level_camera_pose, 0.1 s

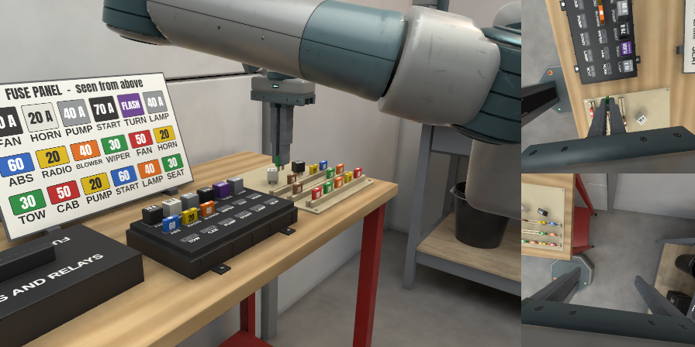R 451 57 1204, 0 100 0, 65 0 76, 128. L 44 240 855, 0 100 1, -77 0 63, 7. Base. Camera 1212, 0 31 95, 100 -1 0
R613514551500600500565500576128 L511560464500600501423500563007 B500500500

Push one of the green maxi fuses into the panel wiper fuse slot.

L499560451500600500423500563000
